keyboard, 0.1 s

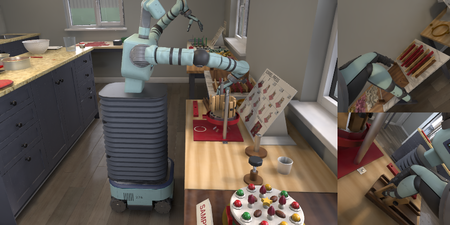R 307 534 1464, 0 100 0, -100 0 -5, 6, tips 13 28 106, 18 47 106, 3 47 106. L 188 200 2044, 0 100 0, -100 0 7, 81, tips 13 10 103, 18 -89 104, 3 -90 105. Base. Camera 629, -1 39 92, 100 2 0

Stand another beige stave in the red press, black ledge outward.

R> r1 x6 thumb 1 3 -1 index 0 -2 -1 middle 0 -1 -1
